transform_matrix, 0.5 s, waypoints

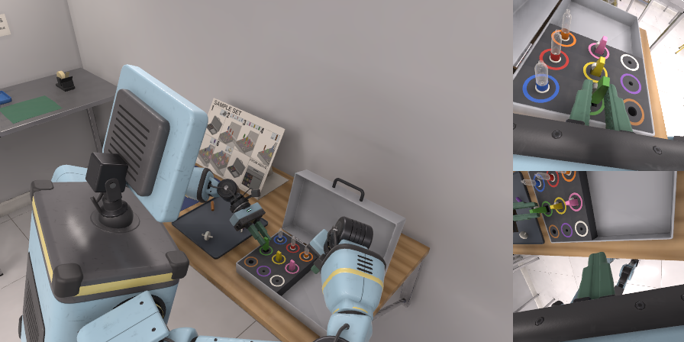R 505 -175 216, -2 45 -89, 28 -85 -44, 0. L 521 103 81, 16 -87 -47, -96 -25 15, 17. Base. Camera -18 -733 1022, 43 71 -56, 86 -52 0
right matrix: 0.958 0.285 -0.016 0.505 0.261 -0.854 0.451 -0.175 0.115 -0.436 -0.893 0.216; gripper: 0.000
left matrix: 0.247 -0.956 0.158 0.521 -0.427 -0.253 -0.868 0.103 0.870 0.147 -0.471 0.081; gripper: 0.017
base: 0.000 0.000 0.000

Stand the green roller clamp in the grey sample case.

right matrix: 0.959 0.284 -0.014 0.505 0.259 -0.854 0.451 -0.175 0.116 -0.436 -0.892 0.216
left matrix: 0.247 -0.956 0.157 0.522 -0.428 -0.253 -0.868 0.103 0.870 0.147 -0.471 0.069; gripper: 0.000
